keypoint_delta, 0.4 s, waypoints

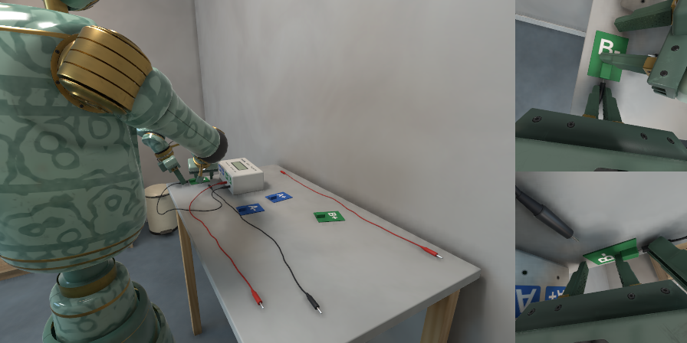R -239 382 1086, -16 73 66, -97 0 -24, 49. L -321 385 1053, 35 92 18, 44 1 -90, 9. Base. Camera 400, -1 32 95, 100 3 0

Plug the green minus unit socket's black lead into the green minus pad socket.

R499507500505500500497502498 L510495504480506500488506484 B500500499
